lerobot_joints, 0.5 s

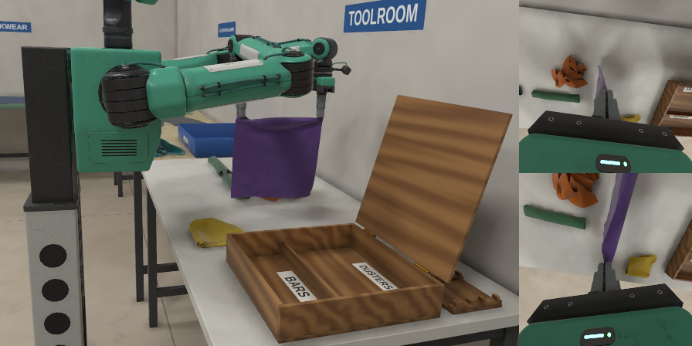R joints 98 -6 -79 92 97 -99 -103, 430 178 1176, 1 0 -100, 38 -92 0, 2. L joints 99 27 -86 74 95 -99 -135, 698 162 1178, 1 -1 -100, -4 -100 1, 2. Torso joints 705. Base. Camera 42 -1366 1378, 28 93 -24, 96 -28 4
{"right_j1.pos": 97.8, "right_j2.pos": -6.0, "right_j3.pos": -79.3, "right_j4.pos": 91.9, "right_j5.pos": 97.3, "right_j6.pos": -99.3, "right_j7.pos": -103.3, "right_grip.pos": 2, "left_j1.pos": 99.0, "left_j2.pos": 27.3, "left_j3.pos": -86.0, "left_j4.pos": 74.1, "left_j5.pos": 95.2, "left_j6.pos": -99.4, "left_j7.pos": -134.6, "left_grip.pos": 2, "t1.pos": 704.6, "forward.pos": 0.0, "left.pos": 0.0, "turn_left.pos": 0.0}

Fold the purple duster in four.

{"right_j1.pos": 97.7, "right_j2.pos": -5.9, "right_j3.pos": -79.3, "right_j4.pos": 91.9, "right_j5.pos": 97.3, "right_j6.pos": -99.2, "right_j7.pos": -103.3, "right_grip.pos": 2, "left_j1.pos": 99.0, "left_j2.pos": 27.2, "left_j3.pos": -86.0, "left_j4.pos": 74.0, "left_j5.pos": 95.2, "left_j6.pos": -99.6, "left_j7.pos": -134.7, "left_grip.pos": 0, "t1.pos": 704.5, "forward.pos": 0.2, "left.pos": -0.1, "turn_left.pos": 0.0}
